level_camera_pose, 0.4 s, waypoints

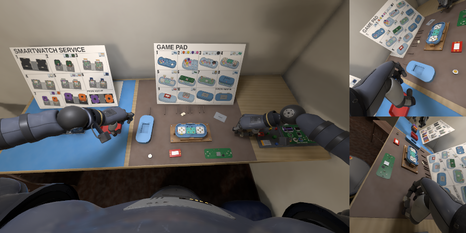R 316 632 296, 0 100 0, -96 0 29, 3, tips 18 33 107, 19 58 109, 6 44 66, -10 40 58, -21 40 52. L -213 549 287, 0 100 0, -61 0 -79, 22, tips 16 -21 106, 17 -73 108, 6 -44 74, -10 -41 66, -22 -39 59. Base. Head 4 58. Camera 652, 0 85 53, 100 0 0
R579658324500600500404500529003t500500500i500500500m500500500r500500500l500500500 L447637322500600500439500421022t500500500i500500500m500500500r500500500l500500500 B500500500 E500500

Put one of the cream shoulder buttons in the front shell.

R566649326500600500400500494000t500504498i501495497m500501497r499501499l500501499 L447637322500600500439500421023m500500499l500501500
